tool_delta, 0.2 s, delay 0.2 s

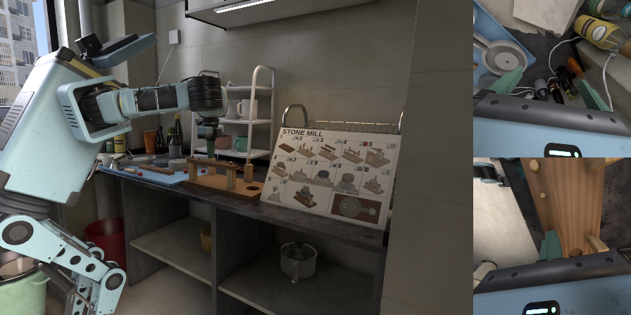R -103 215 1133, 0 100 0, 59 0 81, 0. L -704 82 1713, 17 91 38, -14 -36 92, 110. Base. Camera 363, 0 19 98, 100 -1 0

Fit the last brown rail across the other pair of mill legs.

R500500495500500500501 L500500500 B500500500
